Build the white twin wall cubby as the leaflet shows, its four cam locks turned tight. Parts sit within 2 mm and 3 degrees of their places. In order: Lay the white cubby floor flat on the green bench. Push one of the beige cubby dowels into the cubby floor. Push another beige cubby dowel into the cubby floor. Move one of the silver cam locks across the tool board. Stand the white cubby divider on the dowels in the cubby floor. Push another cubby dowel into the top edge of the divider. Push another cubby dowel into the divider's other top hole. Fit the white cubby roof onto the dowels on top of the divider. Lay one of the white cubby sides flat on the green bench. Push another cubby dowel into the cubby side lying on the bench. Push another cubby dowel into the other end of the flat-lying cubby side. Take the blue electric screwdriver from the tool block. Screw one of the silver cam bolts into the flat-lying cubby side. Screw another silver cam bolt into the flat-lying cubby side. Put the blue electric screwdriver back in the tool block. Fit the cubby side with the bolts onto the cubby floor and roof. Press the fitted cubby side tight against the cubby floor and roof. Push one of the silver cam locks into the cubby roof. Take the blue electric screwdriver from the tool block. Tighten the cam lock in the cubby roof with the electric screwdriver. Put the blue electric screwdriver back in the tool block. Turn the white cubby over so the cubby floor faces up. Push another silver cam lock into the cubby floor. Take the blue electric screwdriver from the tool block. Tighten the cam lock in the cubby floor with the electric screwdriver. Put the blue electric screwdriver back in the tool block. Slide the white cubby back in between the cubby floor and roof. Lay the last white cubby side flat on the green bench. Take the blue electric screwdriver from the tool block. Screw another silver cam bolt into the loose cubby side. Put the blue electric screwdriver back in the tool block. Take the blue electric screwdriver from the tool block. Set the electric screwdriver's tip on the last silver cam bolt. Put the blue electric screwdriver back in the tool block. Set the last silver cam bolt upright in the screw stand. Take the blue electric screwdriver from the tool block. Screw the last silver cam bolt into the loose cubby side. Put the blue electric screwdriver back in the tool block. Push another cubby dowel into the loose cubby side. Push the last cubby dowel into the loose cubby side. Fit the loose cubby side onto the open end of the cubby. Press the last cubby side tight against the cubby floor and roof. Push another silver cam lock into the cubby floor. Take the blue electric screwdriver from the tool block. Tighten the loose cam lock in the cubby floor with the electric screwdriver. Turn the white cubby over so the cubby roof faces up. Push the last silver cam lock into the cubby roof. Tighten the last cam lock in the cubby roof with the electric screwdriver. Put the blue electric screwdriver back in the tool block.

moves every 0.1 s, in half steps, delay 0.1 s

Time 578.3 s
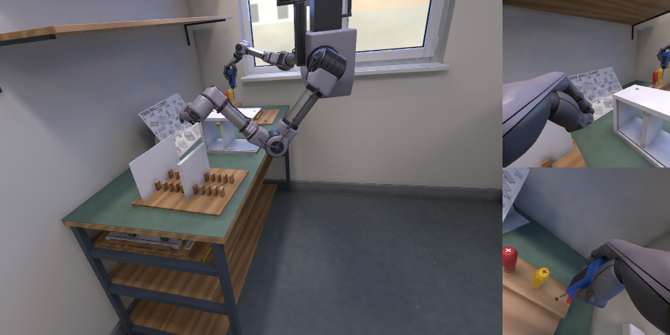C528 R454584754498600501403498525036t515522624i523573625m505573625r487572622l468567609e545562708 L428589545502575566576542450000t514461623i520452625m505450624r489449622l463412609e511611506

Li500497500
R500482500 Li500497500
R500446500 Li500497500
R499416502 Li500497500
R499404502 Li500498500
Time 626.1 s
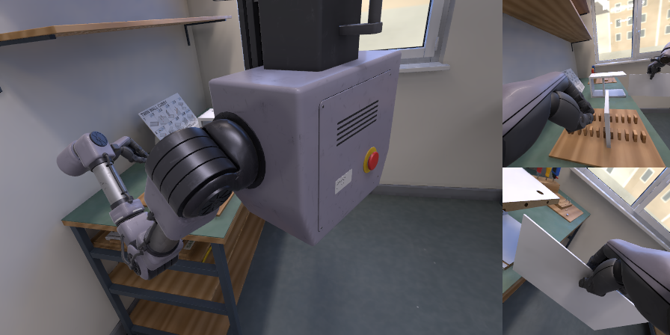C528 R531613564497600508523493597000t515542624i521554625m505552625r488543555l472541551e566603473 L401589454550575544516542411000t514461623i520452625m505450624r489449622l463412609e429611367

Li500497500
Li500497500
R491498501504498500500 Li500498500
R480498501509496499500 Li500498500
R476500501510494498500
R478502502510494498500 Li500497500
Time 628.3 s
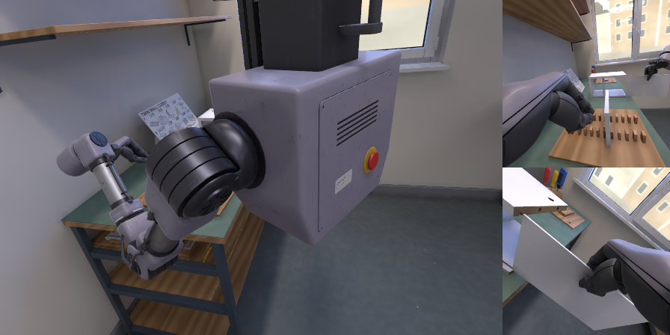C528 R527615565497599516519485597000t515542624i521554625m505552625r488543555l472541551e562606470 L401589454550575544516542411000t514461623i520452625m505450624r489449622l463412609e429611367

Rt505534481i498477488
Li500497500
Li500497500
Li500497500
Li500498500
Li500498500
hold
Li500497500
R500498500501500498500 Li500497500
R498498499 Li500497500
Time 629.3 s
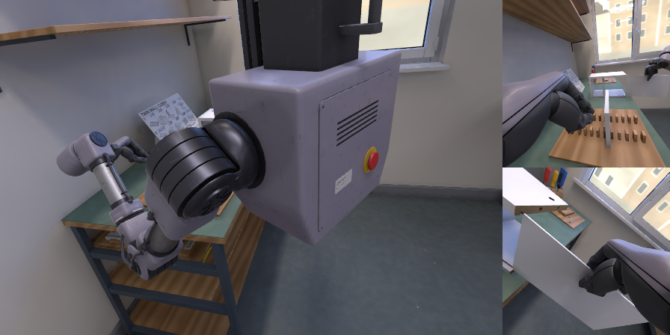C528 R526616565498599516519485597000t515542624i521554625m505552625r488543555l472541551e562606470 L401589454550575544516542411000t514461623i520452625m505450624r489449622l463412609e429611367

R497498501499500497500 Li500498500
R497498503498500499500 Li500498500
hold
R499498502497500501500 Li500497500
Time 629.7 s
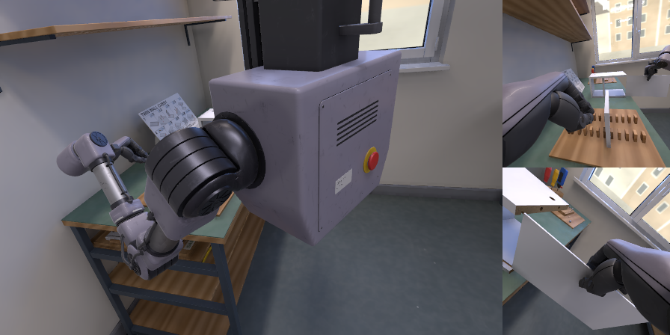C528 R526615565499599515519485597000t515542624i521554625m505552625r488543555l472541551e561606470 L401589454550575544516542411000t514461623i520452625m505450624r489449622l463412609e429611367

R499500502 Li500497500
R499498502500500500500 Li500497500
R498500499503500499500 Li500498500
R497500497 Li500498500
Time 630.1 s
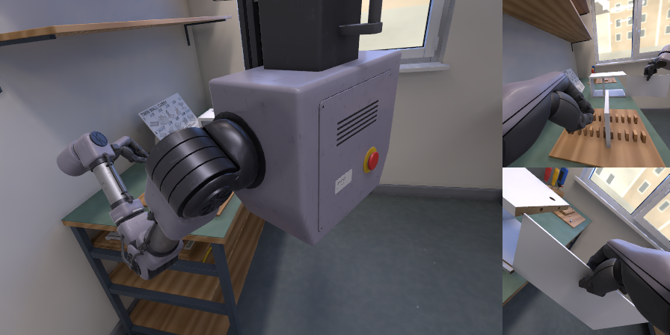C528 R526615566499599515519486597000t515542624i521554625m505552625r488543555l472541551e560606471 L401589454550575544516542411000t514461623i521452625m505450624r489449622l463412609e429611367

R498500495503500499500
R498498495504500500500 Li500497500
R497500497 Li500497500
R497500501500500500500 Li500497500
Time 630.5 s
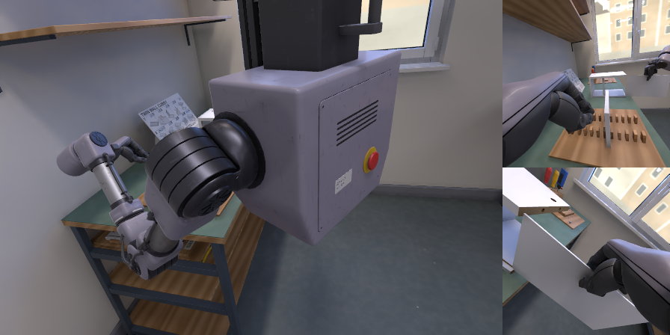C528 R525615565499598517519483597000t515542624i521554625m505552625r488543555l472541551e560607469 L401589454550575544516542411000t514461623i520452625m505450624r489449622l463412609e429611367

R500498504498500499500 Li500498500
R501498507496500500500 Li500498500
R501498509495500502500
R501498509495500502500 Li500497500
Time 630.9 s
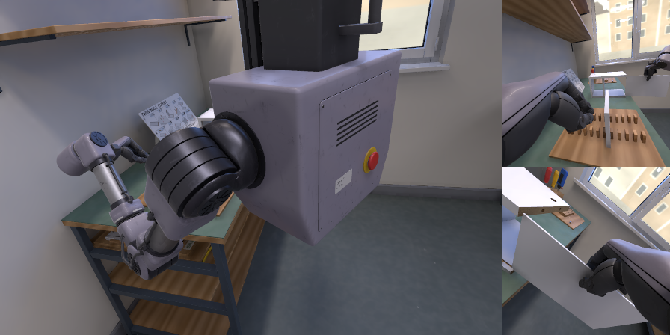C528 R525615565499599515519486597000t515542624i521554625m505552625r488543555l472541551e560606471 L401589454550575544516542411000t514461623i520452625m505450624r489449622l463412609e429611367

Li500497500
R498498499500500500500 Li500497500
R495498496504500500500 Li500498500
R494500493505500498500 Li500498500
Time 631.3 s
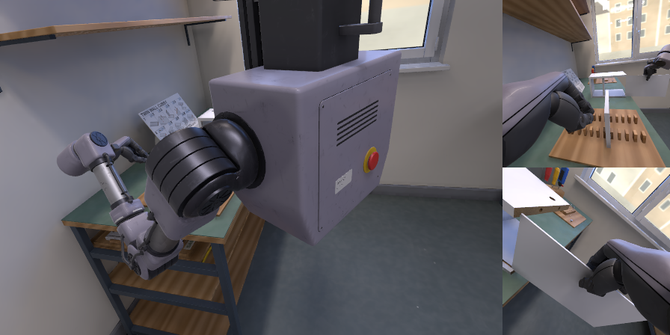C528 R525615566498599514519487597000t515542624i521554625m505552625r488543555l472541551e559606471 L401589454550575544516542411000t514461623i521452625m505450624r489449622l463412609e429611367

R495500491505500498500
R496500494505500498500 Li500497500
R496500494505500498500 Li500497500
R498498499 Li500497500
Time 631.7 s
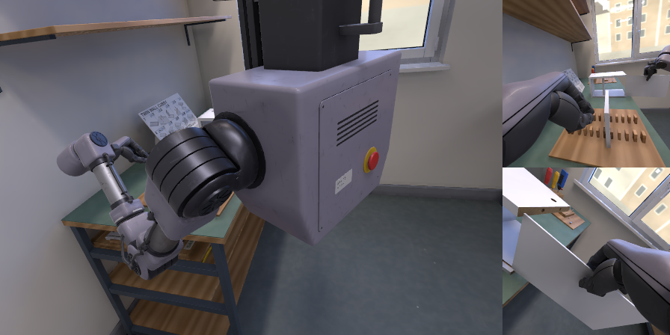C528 R525615565500598518519483597000t515542624i521554625m505552625r488543555l472541551e559608469 L401589454550575544516542411000t514461623i520452625m505450624r489449622l463412609e429611367

R500498504497500501500 Li500498500
R501498509495500502500 Li500498500
R501498507
R500498504497500501500 Li500497500
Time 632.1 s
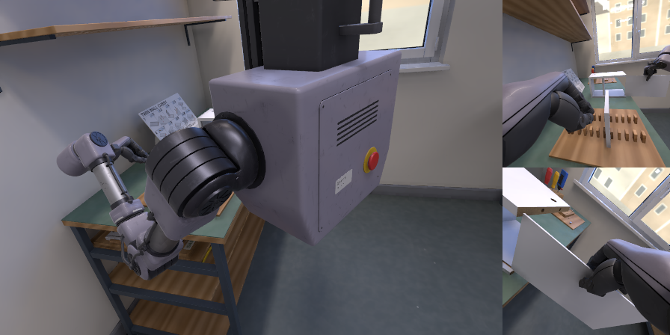C528 R525615565499599516519484597000t515542624i521554625m505552625r488543555l472541551e559607470 L402589454550575544516542411000t514461623i520452625m505450624r489449622l463412609e429611367

Li500497500
Li500497500
Li500498500
Li500498500
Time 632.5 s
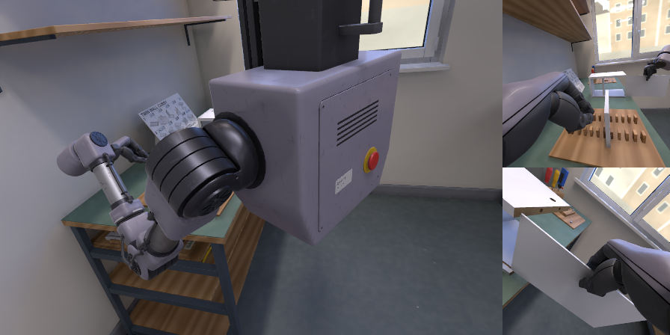C528 R525615566499599515519485597000t515542624i521554625m505552625r488543555l472541551e559606470 L401589454550575544516542411000t514461623i520452625m505450624r489449622l463412609e429611367

hold
Li500497500
Li500497500
Li500497500
R500498496500502500500 Li500498500
R499498493501506498500 Li500498500
R499500491499506497500
